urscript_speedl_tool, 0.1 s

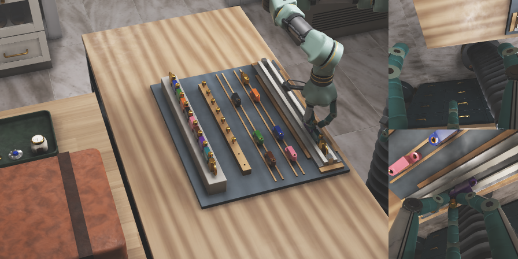R 320 1173 1308, 0 100 0, 67 0 74, 14, tips 0 -15 146, 13 7 146, -14 7 146. L 462 961 956, 0 100 0, -64 0 77, 142, tips 0 82 147, 71 -41 147, -71 -41 147. Base. Camera 2136, -1 67 74, 100 2 0

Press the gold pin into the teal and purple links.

speedl(in_tool([-0.002, -0.003, -0.023, 0.00, 0.00, 0.00]), a=5) # right
rq_move(225) # right
set_thumb([0.000, 0.000, 0.000]) # right
set_index([0.016, 0.009, 0.000]) # right
set_middle([0.000, 0.000, 0.000]) # right
speedl(in_tool([0.000, 0.000, 0.000, 0.00, 0.00, 0.00]), a=5) # left
rq_move(0) # left
set_thumb([0.000, 0.000, 0.000]) # left
set_index([0.000, 0.000, 0.000]) # left
set_middle([0.000, 0.000, 0.000]) # left
set_base([0.000, 0.000, 0.00])
